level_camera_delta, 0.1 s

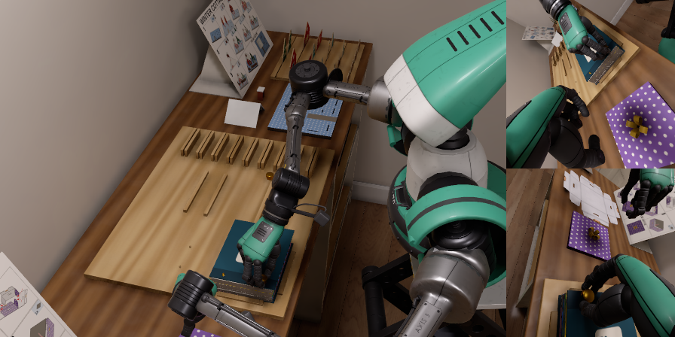R 25 1045 1003, 1 100 2, -67 2 -74, 14, tips 15 32 124, 24 61 126, 6 62 125, -10 42 56, -22 42 51. L -112 984 834, -29 95 7, -27 -1 -96, 18, tips 17 -23 107, 17 -70 108, 6 -44 74, -10 -40 66, -21 -39 59. Base. Camera 1923, 0 60 80, 100 0 0

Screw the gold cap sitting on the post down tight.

R500500499501552501486t502511497i499493498m500494498r500500500l501500500 L500500500500500500499t500500500i501500500m500500500r500500499l500500499 B500500500
